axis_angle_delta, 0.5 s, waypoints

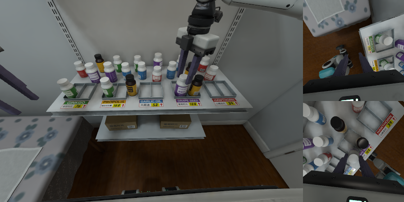R 501 -163 98, 0 0 -100, -91 -42 0, 46. L 357 352 132, -2 -12 -99, 98 -21 0, 44. Base. Head -3 48. Camera 149 -4 350, 67 -4 -74, -6 -100 0

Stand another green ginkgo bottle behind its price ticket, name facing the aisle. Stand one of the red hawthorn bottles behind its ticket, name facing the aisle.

right position: 0.0 0.0 1.6; rotation: 0.29 0.90 -0.33 0.1
base: 0.0 0.0 0.0
head: -0.1 -0.1
